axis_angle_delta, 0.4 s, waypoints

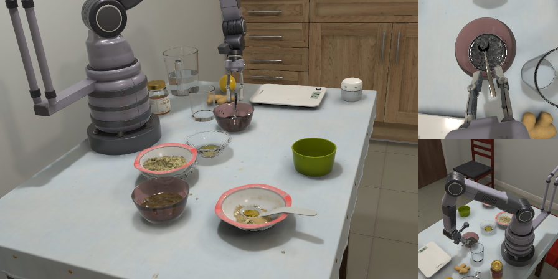R 262 196 77, 13 -47 -87, -97 -26 0, 22. Camera 707 -940 524, -39 82 -43, 92 39 -8

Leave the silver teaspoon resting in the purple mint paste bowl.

position: 0.5 -1.8 -2.1; rotation: 0.39 0.16 0.91 1.5
